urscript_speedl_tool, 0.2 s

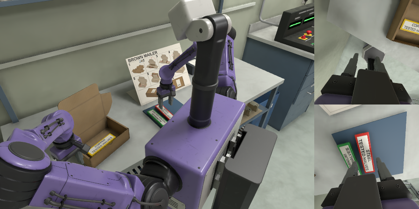R 45 780 1013, 0 100 0, 85 0 53, 56. L -312 680 513, 0 100 0, 57 0 82, 49. Base. Camera 856, 0 61 79, 100 1 0

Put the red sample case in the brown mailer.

speedl(in_tool([0.004, 0.001, 0.080, 0.00, 0.00, 0.00]), a=5) # right
rq_move(102) # right
speedl(in_tool([0.000, 0.000, 0.000, 0.00, 0.00, 0.00]), a=5) # left
rq_move(121) # left
set_base([0.000, 0.000, 0.00])
